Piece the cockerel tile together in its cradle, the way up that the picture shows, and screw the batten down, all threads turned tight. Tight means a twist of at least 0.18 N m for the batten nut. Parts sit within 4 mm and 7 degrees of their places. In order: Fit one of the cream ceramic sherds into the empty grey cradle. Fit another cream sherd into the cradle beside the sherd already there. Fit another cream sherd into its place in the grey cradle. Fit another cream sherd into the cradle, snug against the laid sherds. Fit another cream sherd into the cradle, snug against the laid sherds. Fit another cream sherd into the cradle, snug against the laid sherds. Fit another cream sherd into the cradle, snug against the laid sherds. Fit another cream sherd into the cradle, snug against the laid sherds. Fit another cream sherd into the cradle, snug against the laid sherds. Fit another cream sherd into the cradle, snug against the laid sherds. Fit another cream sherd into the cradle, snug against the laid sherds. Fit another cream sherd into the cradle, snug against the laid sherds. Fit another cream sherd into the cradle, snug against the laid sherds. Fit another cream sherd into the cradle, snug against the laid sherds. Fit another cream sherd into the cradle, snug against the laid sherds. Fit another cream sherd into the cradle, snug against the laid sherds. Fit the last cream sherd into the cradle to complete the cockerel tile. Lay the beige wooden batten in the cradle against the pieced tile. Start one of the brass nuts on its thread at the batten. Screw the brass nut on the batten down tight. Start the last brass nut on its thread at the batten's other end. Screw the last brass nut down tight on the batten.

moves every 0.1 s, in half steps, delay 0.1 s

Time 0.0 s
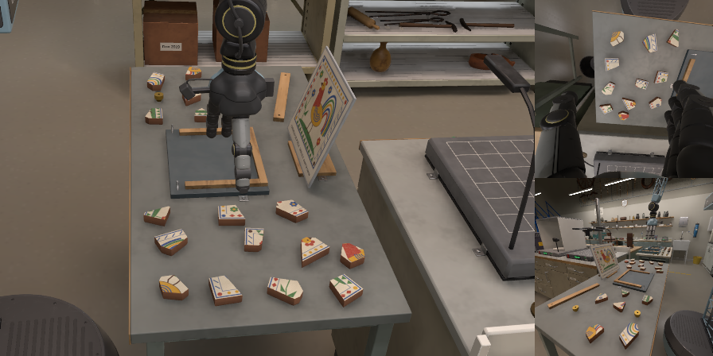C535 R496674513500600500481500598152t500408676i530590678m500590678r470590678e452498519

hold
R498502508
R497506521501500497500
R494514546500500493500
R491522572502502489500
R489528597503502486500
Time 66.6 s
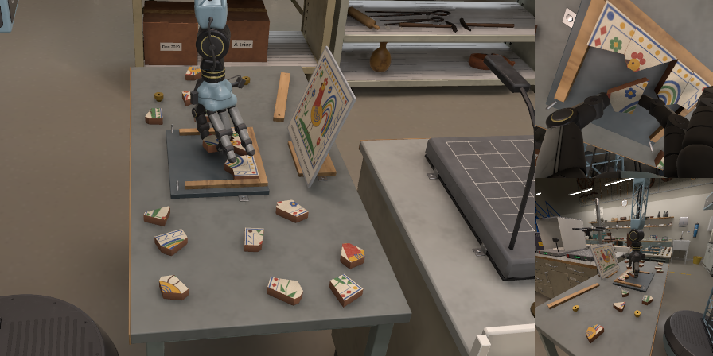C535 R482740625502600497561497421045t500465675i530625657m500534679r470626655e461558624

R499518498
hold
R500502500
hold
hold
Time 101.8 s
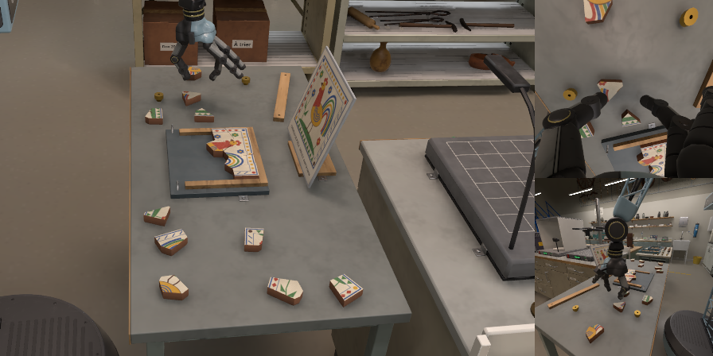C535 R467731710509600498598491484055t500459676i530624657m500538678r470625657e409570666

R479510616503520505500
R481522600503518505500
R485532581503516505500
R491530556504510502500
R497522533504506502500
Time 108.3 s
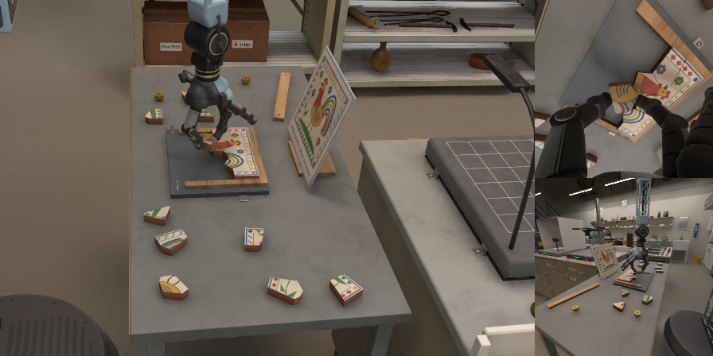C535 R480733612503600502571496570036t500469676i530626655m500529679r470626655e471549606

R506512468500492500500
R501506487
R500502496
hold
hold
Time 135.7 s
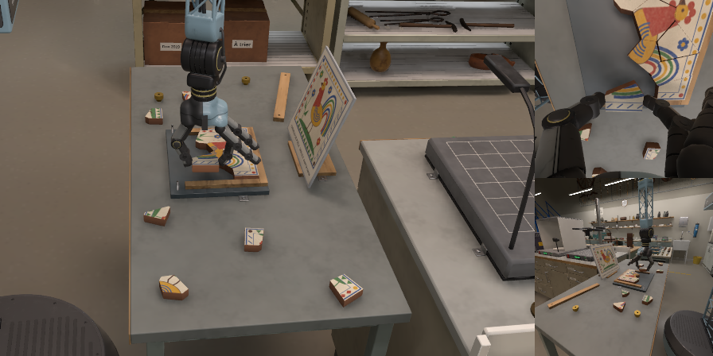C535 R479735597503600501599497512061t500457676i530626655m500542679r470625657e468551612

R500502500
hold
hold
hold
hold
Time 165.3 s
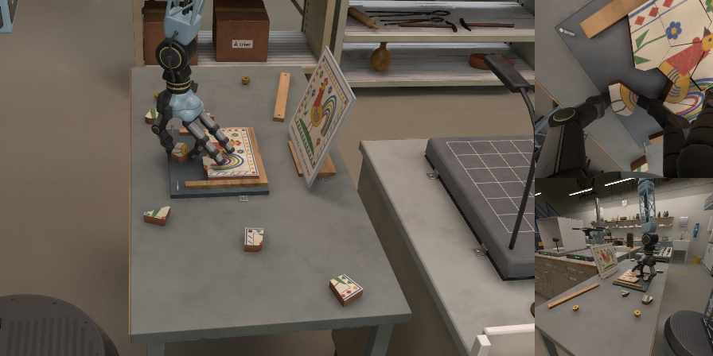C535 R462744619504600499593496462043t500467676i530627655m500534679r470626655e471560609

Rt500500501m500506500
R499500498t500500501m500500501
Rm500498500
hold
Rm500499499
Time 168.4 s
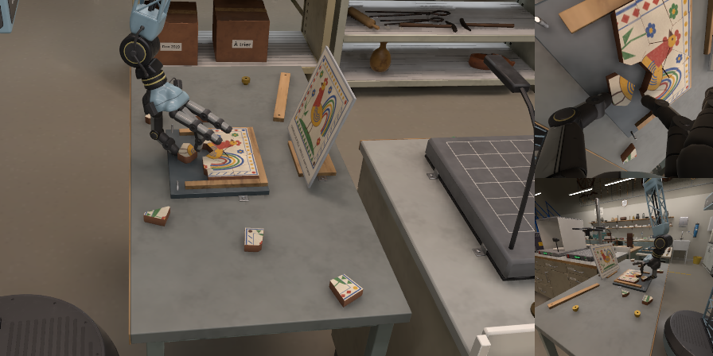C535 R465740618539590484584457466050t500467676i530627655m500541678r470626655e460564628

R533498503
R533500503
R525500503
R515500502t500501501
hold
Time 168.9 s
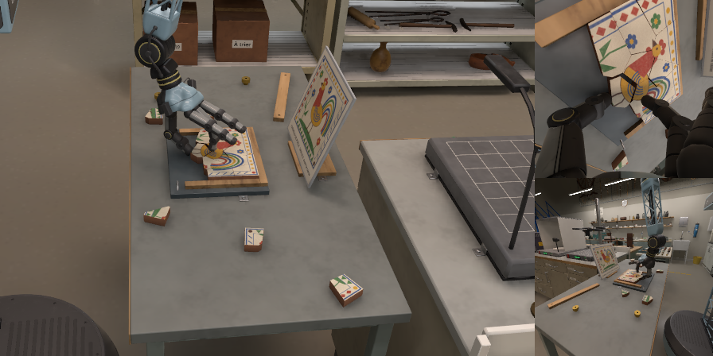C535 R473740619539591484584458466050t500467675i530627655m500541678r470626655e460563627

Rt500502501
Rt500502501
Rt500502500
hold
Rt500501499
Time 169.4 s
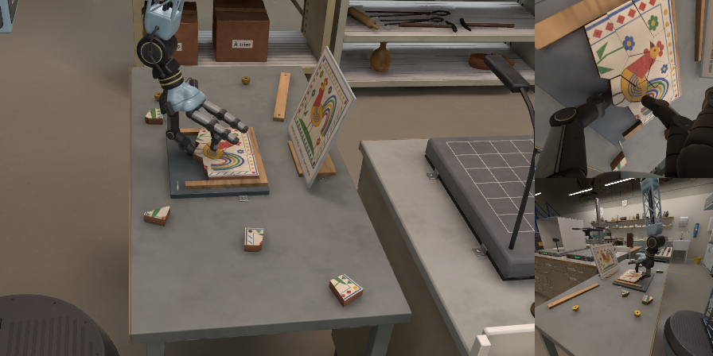C535 R474740619539590484584457466049t500468677i530627655m500541678r470626655e460563627

Rt500500498
Rt500499498
Rt500498498
Rt500499500
R500498500t500492501i500498502m500497500r500498502
R496486500t500489502m500501500
R491474494501504502500t500490501m500502500
R496464467506516513500
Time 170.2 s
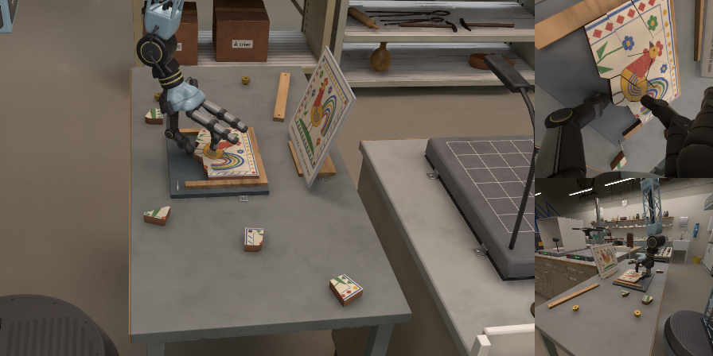C535 R473738619539590484584457466056t500460676i530625657m500540678r470625657e460560626

R508462435511532521500
R532470406515546524500e544442410
R550480392514554522500e542456409
R564488392512556516500e539474413
R575496395508556509500e526490441
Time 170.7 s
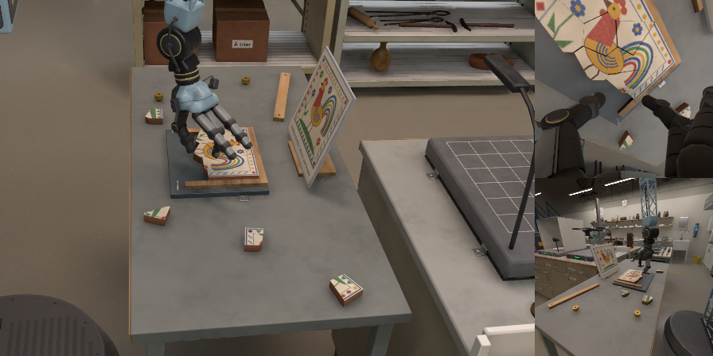C535 R480731598517597484570476433062t500456676i530625657m500542678r470625657e472547603

R574500400503552505500e511500476
R567500412504548502500e494512520
R567500412504548502500e482528554
R573498403503550501500e482546561
R580498399503552501500e494558539
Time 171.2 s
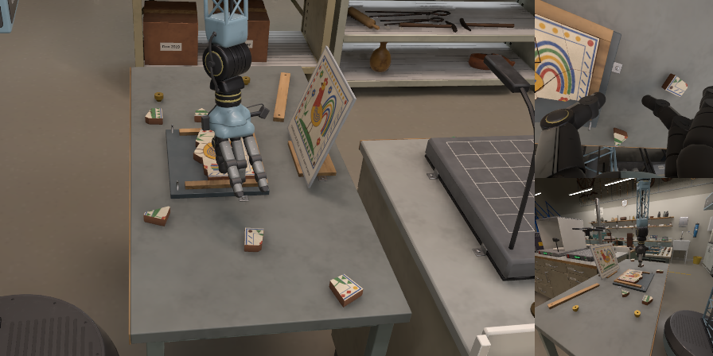C535 R499731572505599484530483406062t500456676i530625657m500542678r470624657e471553607

R580498399504552500500e510560505
R578500395504554500500e523556476
R578500395504554500500
R577500394504554500500
R576502397503554498500
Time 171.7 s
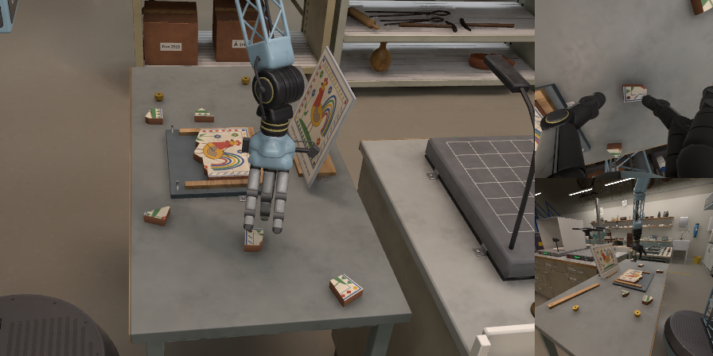C535 R520730543497599488480488403062t500456676i530625657m500542678r470624657e478569599

R576502397504554495500e532554427
R577502398504554495500e531556418
R579506402504550495500
R580514410504546495500
R580522425504540495500e517570411
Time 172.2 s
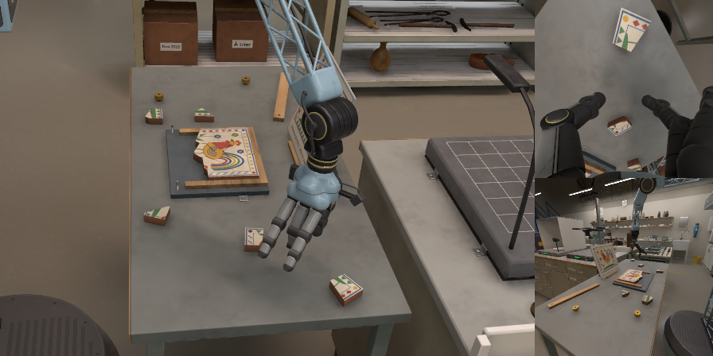C535 R542732516494600494435492424062t500456676i530625657m500542678r470624657e485585577

R575528440503534493500e510574420
R562528456503526493500e503562434
R542520473501516494500
R523512488501508494500
hold
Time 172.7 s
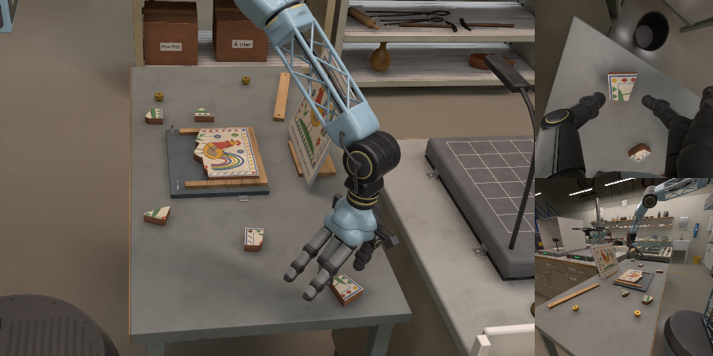C535 R557738503496600498418495443062t500456676i530625657m500542678r470624657e486600561

R503500501
hold
hold
hold
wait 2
R500508500
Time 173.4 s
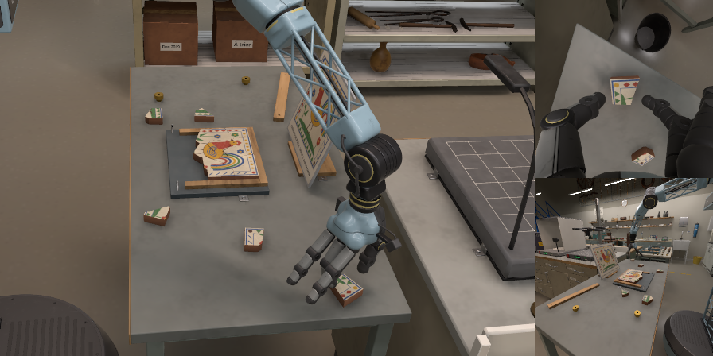C535 R558738503497600498418497443062t500456676i530625657m500542678r470624657e486600561

R500518500
R500530500
R500534500
R497532499500502500500
R500522500
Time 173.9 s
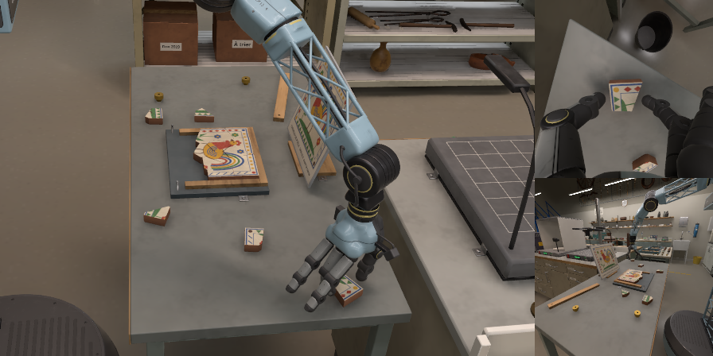C535 R558745503497600498418497444062t500456676i530625657m500542678r470624657e485606558

R500512500500500500500
hold
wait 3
Rt500509500i500502498m500491500r500502498
hold
hold
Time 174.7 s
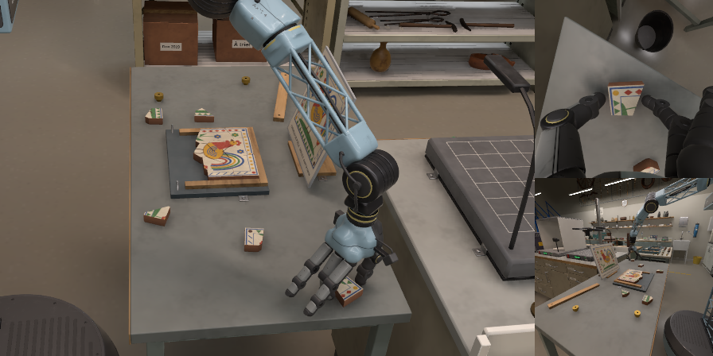C535 R558747503497600498418497444055t500460676i530625656m500538678r470625656e485607558

hold
Rm500498500
Rt500503500m500497500
Rt500504499m500496499
Rt500505499m500495498
Rt500506499m500494498
Rm500493498
Rm500492499
hold
R500496500
R500486500
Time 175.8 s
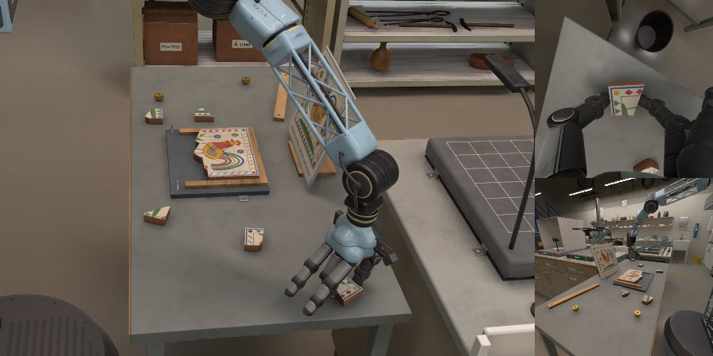C535 R558747503497600498418497444044t500466676i530627655m500533678r470626655e485607558

R498472504500498500500
R486454519500490500500
R468444539500478500500e505424563
R449442566500464500500e498412589
R434452585498452501500e493408593
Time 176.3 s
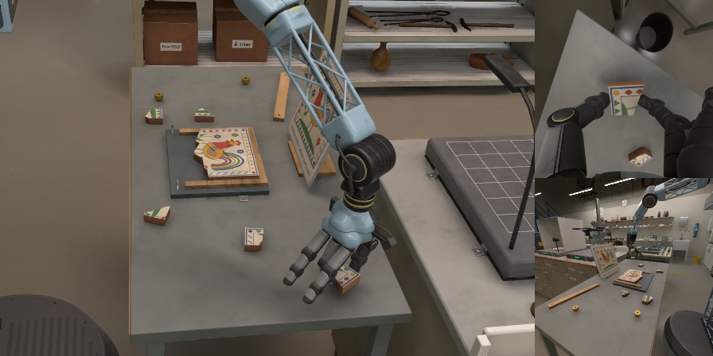C535 R554737509498600498425497434044t500466676i530627655m500533678r470626655e486591570

R425468594499446503500e487414587
R422482597499446503500
R421492598499446503500
R422496600499444503500
R421500598501444502500e477446553
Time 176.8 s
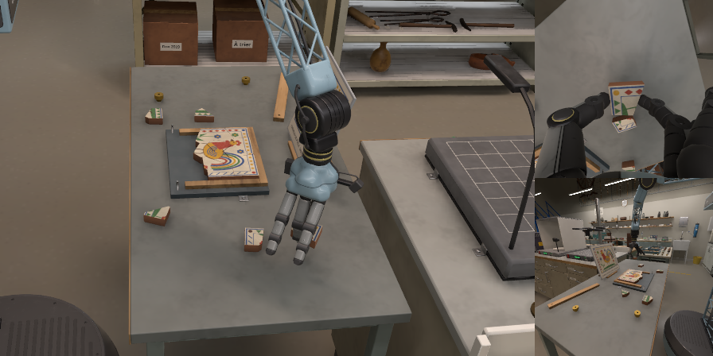C535 R533731535500600496466497406044t500466676i530627655m500533678r470626655e481569590

R422500597501444502500e477448546
R421500598499444503500
R422498597499446503500
R422500597501446502500
R422498597501446502500e488454503
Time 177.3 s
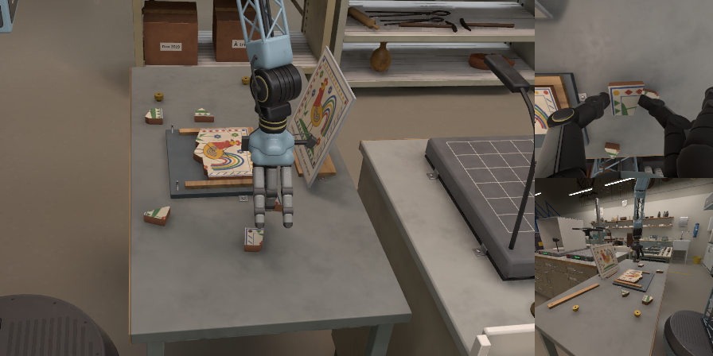C535 R512731562501600496519496402044t500466676i530627655m500533678r470626655e476555598

R421498596501446502500e491456497
R421500596501444502500e501464476
R425500594501446502500e513472446
R426500592501448502500e515482445
R426498592503446501500e507496474
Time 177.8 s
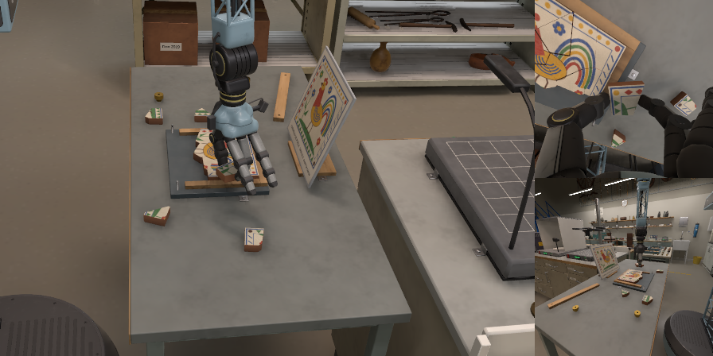C535 R491731588503600497565496424044t500466676i530627655m500533678r470626655e477546590

R413498606501440502500e497502509
R418498605501444502500e485504543
R422502597501446502500e476506566
R423506592501446502500e469508577
R427508590503450501500e461512587
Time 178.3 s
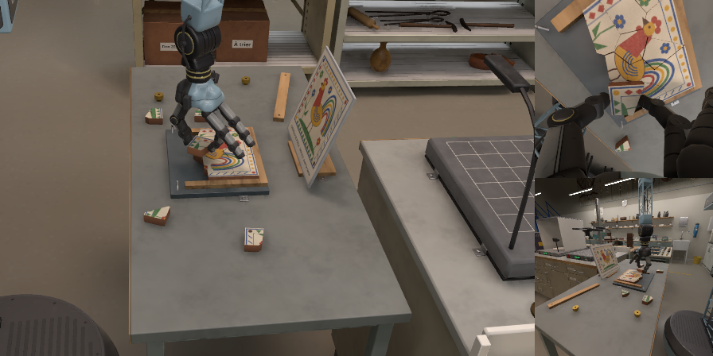C535 R470731615503600498594496467044t500466676i530627655m500533678r470626655e472547602

R434514583503456501500e456516590
R443520570500460500500e460520578
R460518549500472500500e471520554
R478512528500484500500e483512530
R490504511501492502500
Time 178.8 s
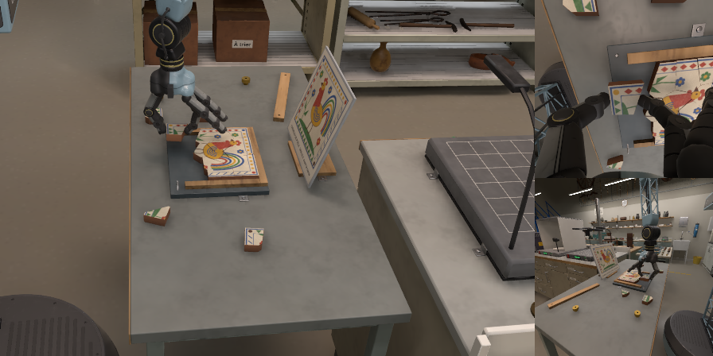C535 R456735633504600500600496503044t500466676i530627655m500533678r470626655e462552621

hold
R500498500
hold
hold
R500498500499500498500
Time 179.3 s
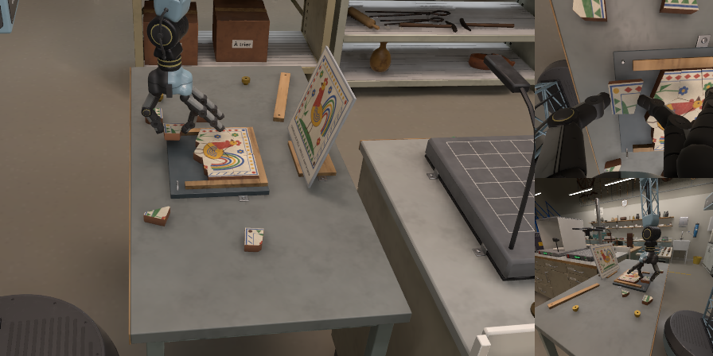C535 R455736634503600500600497505044t500466676i530627655m500533678r470626655e462552620

hold
hold
R501500497
hold
hold
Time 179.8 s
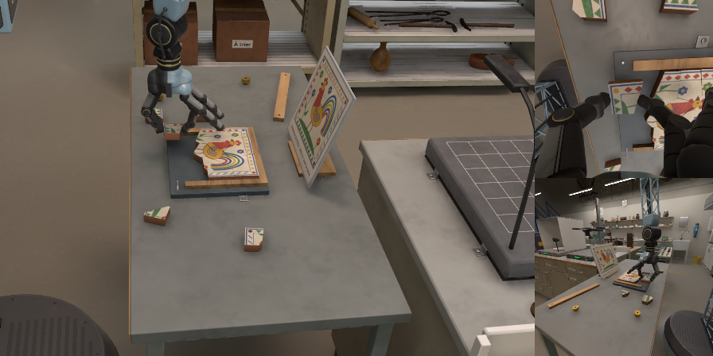C535 R455736634503600500600497505044t500466676i530627655m500533678r470626655e462552621

hold
R501506497500502500500
R500514493500504500500
R498524494500504500500
R499530498
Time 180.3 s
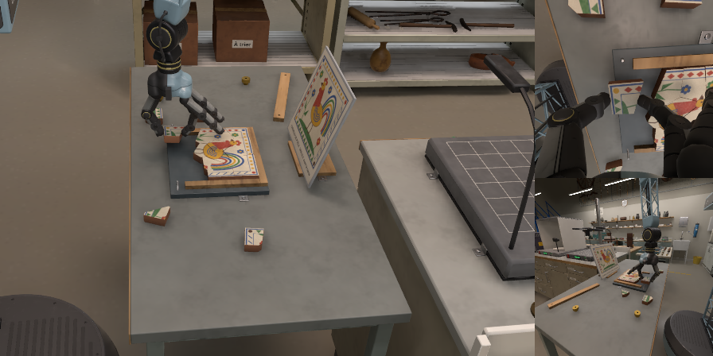C535 R455739633503600500600497503044t500466676i530627655m500533678r470626655e464555620

R500526500
R500516500
R499508498
R500502500
hold
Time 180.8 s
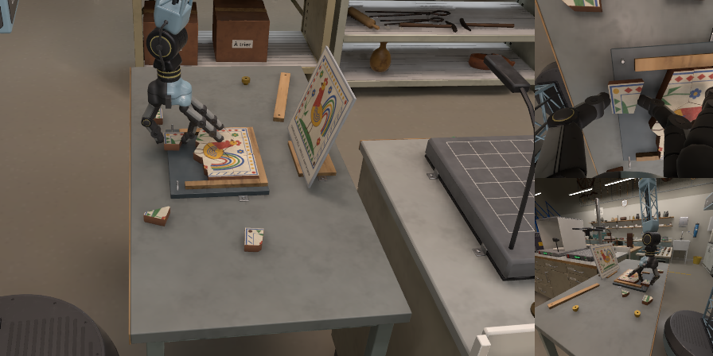C535 R455743633504600500600497503043t500466676i530627655m500533678r470626655e465559620

hold
Rt500499500m500509500
Rm500512500
Rm500512500
Rm500507500
Rm500499500
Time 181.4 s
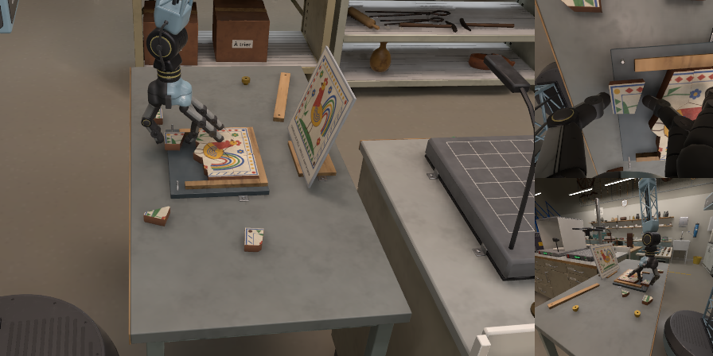C535 R455743633503600500600497503056t500465676i530627655m500545678r470626655e465559620

hold
Rm500498500
hold
hold
R497498499501500494500
R497496499501500487500
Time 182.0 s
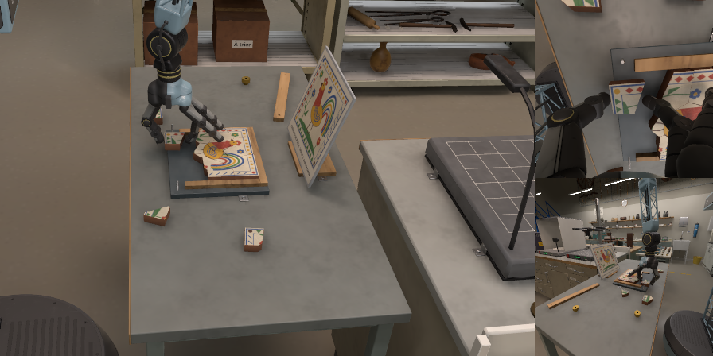C535 R455743633505600500600495503054t500465676i530627655m500543678r470626655e466560618

R495494496500500474500e505512497
R492490498501502464500
R486490500501500461500e489530524
R487492494501500461500e482536535
R492494491502500473500e483528530
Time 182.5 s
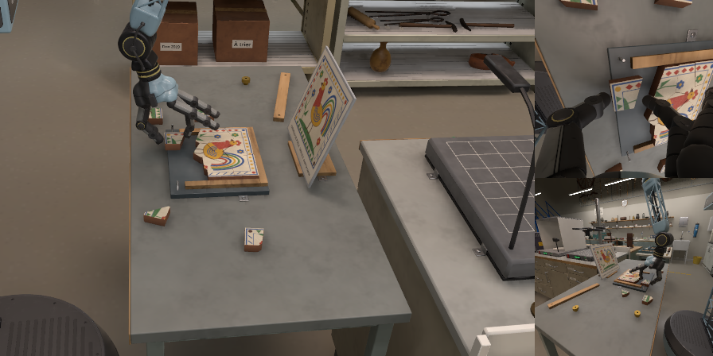C535 R453740633534594501594466502054t500465676i530627655m500543678r470626655e465566621

R494496487501500487500e493518512
R498498489e500508500
R501500494499500498500
hold
hold
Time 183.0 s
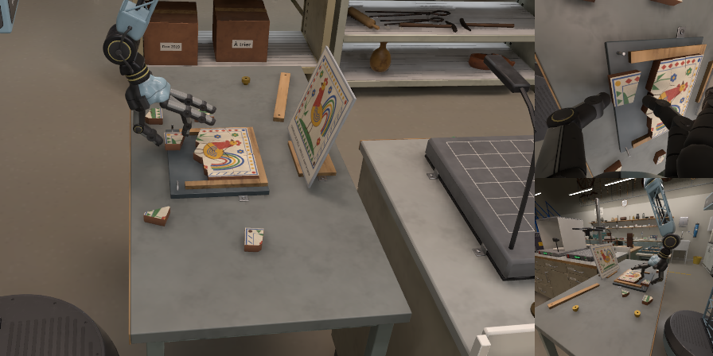C535 R453740631540592501592460502054t500465676i530627655m500543678r470626655e464568623

hold
hold
hold
hold
R508500502
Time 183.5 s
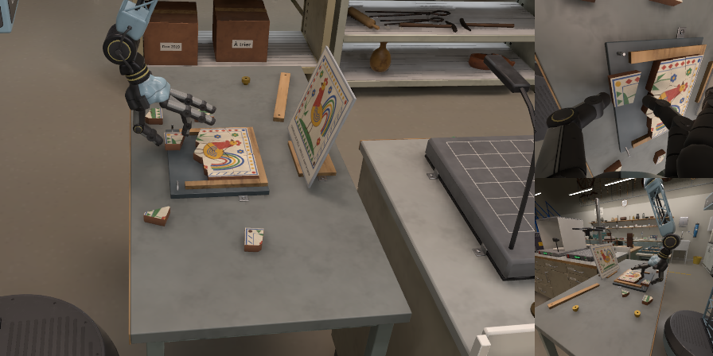C535 R453740631540592501592460502054t500465676i530627655m500543678r470626655e464568623

R520500506
R526500512
R530500517t500501500
R531500518
R528500518
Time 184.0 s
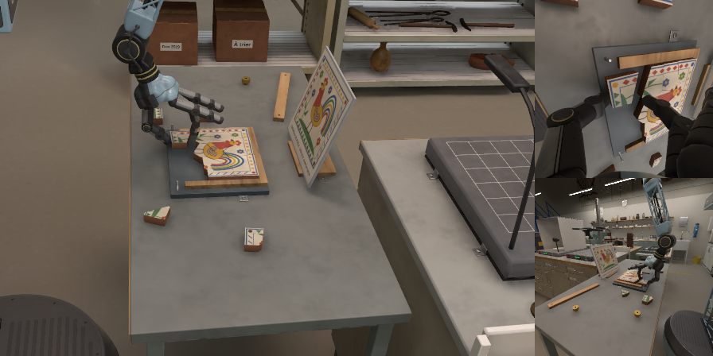C535 R460740634540592501592460502054t500465676i530627655m500543678r470626655e464566623

R522500512t500502500
R514500507t500502499
R508498505t500501499
R503498501
Rt500499500
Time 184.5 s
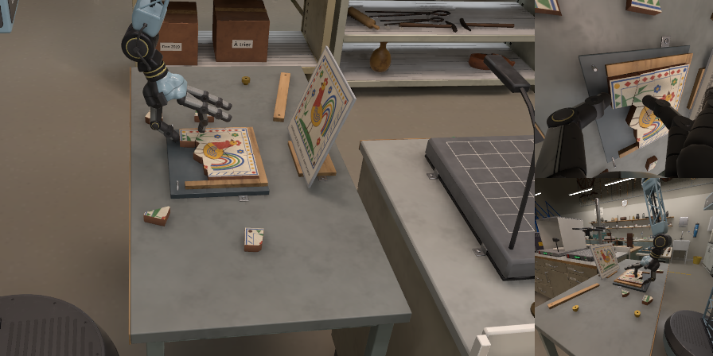C535 R463740636540592501592460502053t500466675i530627655m500543678r470626655e463565623

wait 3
R500500500
hold
hold
R499500491
R497500481
R499500469
R506500465
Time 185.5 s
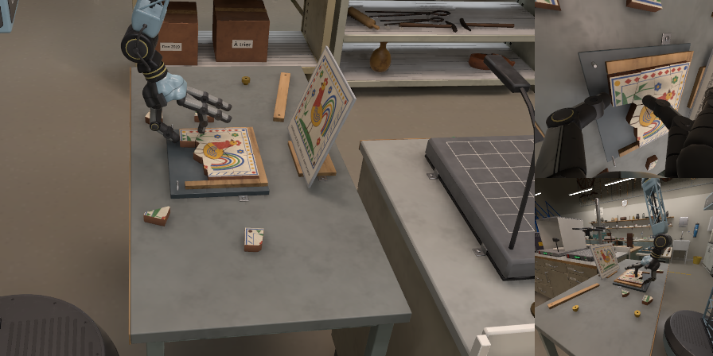C535 R463740634540592501592460502053t500466675i530627655m500543678r470626655e465565621

R516500469
R524500475
R529500486
R531498497
R522498508
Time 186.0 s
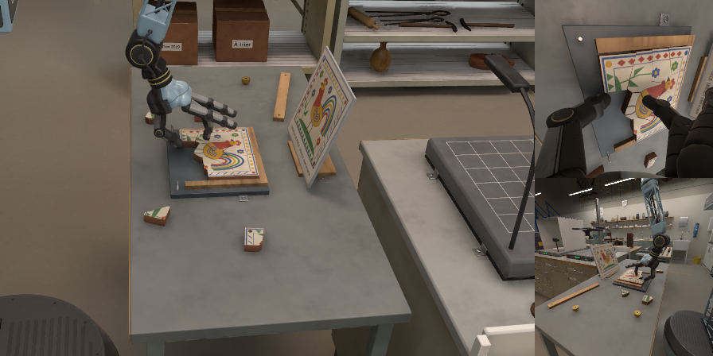C535 R469740627540592501592460502053t500466675i530627655m500543678r470626655e468564616

R509500511
hold
Rt500499501
hold
Rt500498502
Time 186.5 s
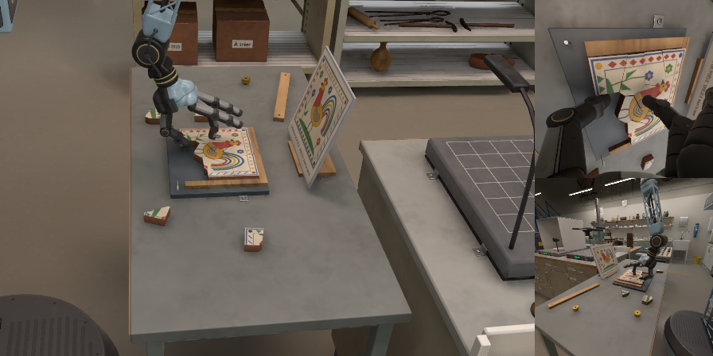C535 R471740629540592501592460502054t500465676i530627655m500543678r470626655e468564617

Rt500499501
hold
Rt500501499
Rt500502498
hold
Rt500502498
R500498500
R500488496
R501478490t500499501
R499474487
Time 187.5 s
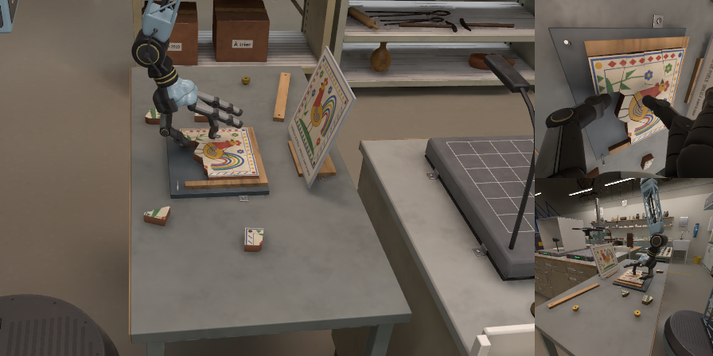C535 R470738628540592501592460502052t500467674i530627655m500543678r470626655e468562616

R500478488
R500486493t500499501
hold
hold
hold
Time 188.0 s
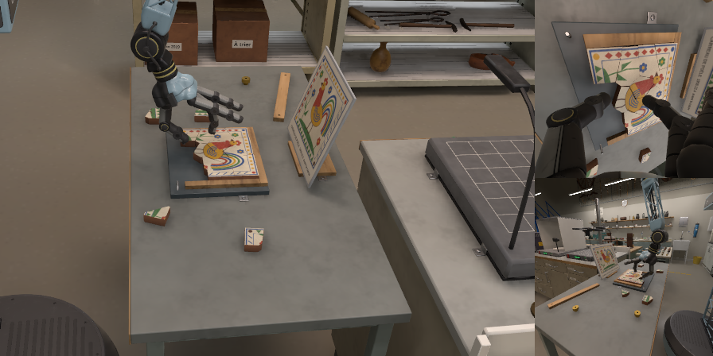C535 R470734626540592501592460502054t500465676i530627655m500543678r470626655e468558614

R505496490500506504500t500492500i500498502m500498500r500498502
R514490474501516513500t500488500m500502500
R528484447502530522500t500486500m500506500
R539482423503544527500e528454425
R548484405505558523500
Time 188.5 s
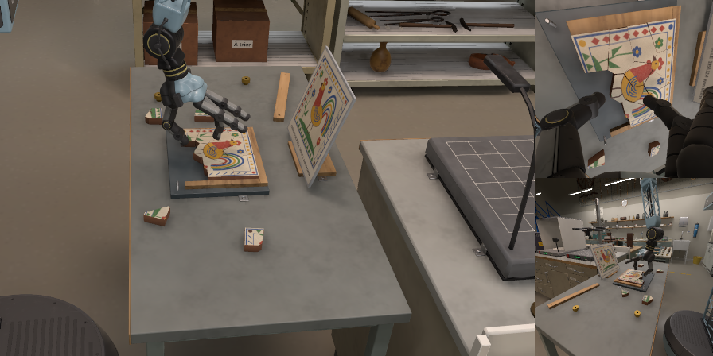C535 R476732615526596495594473481071t500452676i530625657m500547678r470625657e472551603

R554490392506568517500
R556496383506572513500
R556498383505572508500
R554498384504570507500
R552500388503568505500
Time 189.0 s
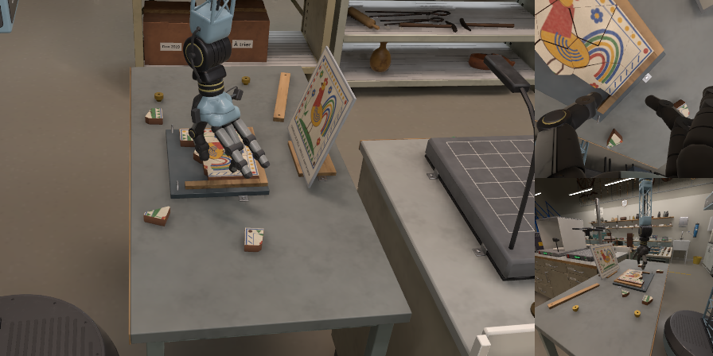C535 R490730584510599489564486425074t500450676i530625657m500548678r470625657e479547582

R542500414504554502500
R529500438504538502500
R525500446501532502500
R524500452500530500500
R532500439503538501500
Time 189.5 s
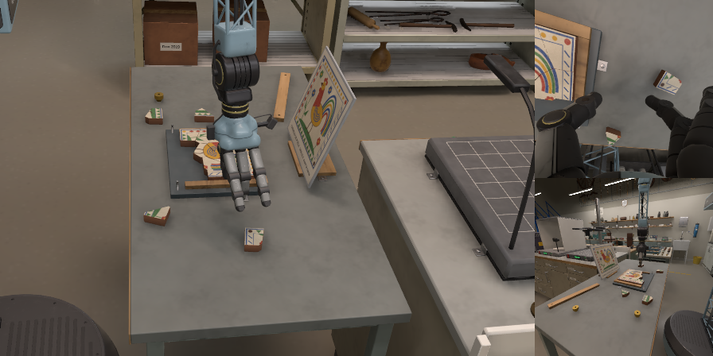C535 R499731566503599490529490405074t500450676i530625657m500548678r470625657e477549592

R543502404506556501500
R546512394506556501500
R540528408506538501500
R531536433504520500500
R518530458503508498500
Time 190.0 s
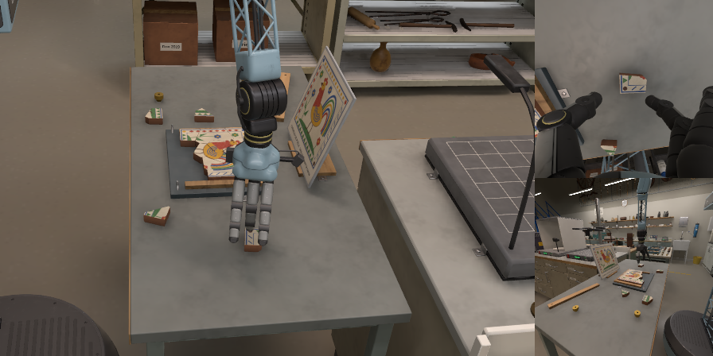C535 R509736542499600496490495401074t500450676i530625657m500548678r470625657e481562586

R509518480
hold
hold
R500500500
hold
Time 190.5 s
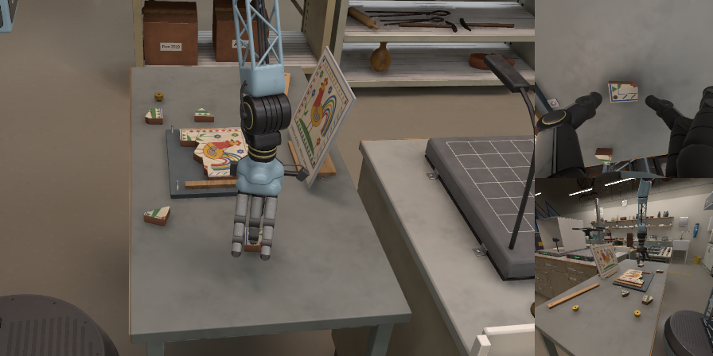C535 R510738540500600496490496401074t500450676i530625657m500548678r470625657e483564582

hold
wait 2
R497508499e502510499
R494518499500498500500e504518495
R496530498e505524492
R497536499e505528490
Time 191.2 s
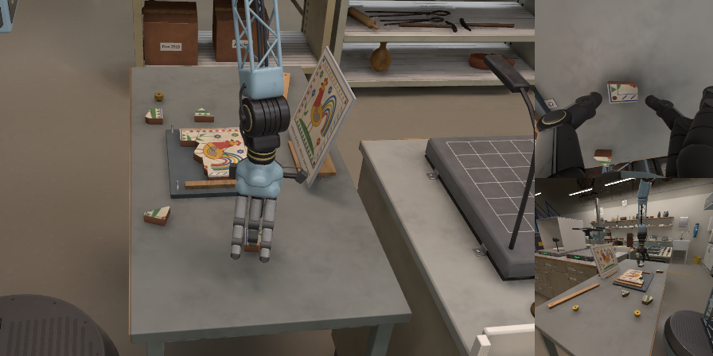C535 R510741540500600496490496401074t500450676i530625657m500548678r470625657e483567581

R498532501e505528492
R500522500e504522495
R500512500e502512496
Re501500494
hold
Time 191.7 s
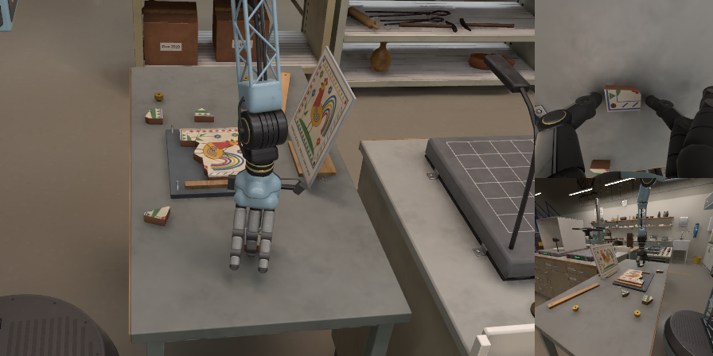C535 R510747540499600496491496401074t500450676i530625657m500548678r470625657e484572580

hold
hold
Rt500509500i500502498m500490500r500502498
hold
Ri500501499
